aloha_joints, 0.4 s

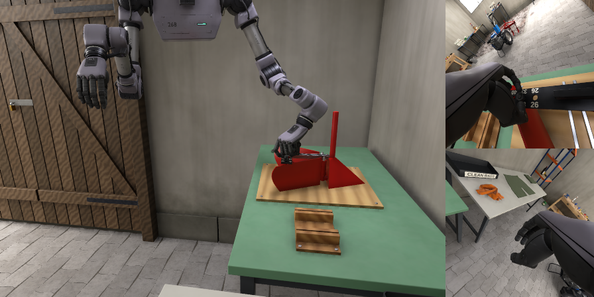R joints 8 5 124 5 -94 3, 474 -290 395, 0 0 -100, 100 0 0, 27, tips 15 26 125, 22 68 126, 5 68 125, -13 68 121, -33 69 109. L joints -1 25 83 62 -81 -89, 360 345 131, -1 1 -100, -15 99 2, 13, tips 15 -27 108, 22 -64 110, 5 -45 63, -12 -43 55, -28 -40 50. Torso joints 732. Base. Camera 1425 -64 516, -95 14 -29, 15 99 -3
[-0.011, 0.436, 1.443, 1.076, -1.419, -1.558, 0.13, 0.015, -0.027, 0.108, 0.022, -0.064, 0.110, 0.005, -0.045, 0.063, -0.012, -0.043, 0.055, -0.028, -0.040, 0.050, 0.134, 0.095, 2.159, 0.080, -1.648, 0.053, 0.28, 0.015, 0.026, 0.125, 0.022, 0.068, 0.126, 0.005, 0.068, 0.125, -0.013, 0.068, 0.121, -0.033, 0.069, 0.109, 0.732, 0.000, 0.000, 0.000]

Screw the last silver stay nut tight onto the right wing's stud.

[-0.294, 0.398, 1.698, 0.754, -0.839, -0.634, 0.13, 0.015, -0.027, 0.108, 0.022, -0.065, 0.110, 0.005, -0.045, 0.071, -0.012, -0.040, 0.063, -0.028, -0.039, 0.057, 0.134, 0.095, 2.159, 0.079, -1.648, 0.052, 0.29, 0.015, 0.026, 0.125, 0.023, 0.068, 0.126, 0.005, 0.068, 0.125, -0.013, 0.069, 0.122, -0.033, 0.068, 0.109, 0.732, 0.000, 0.000, 0.000]
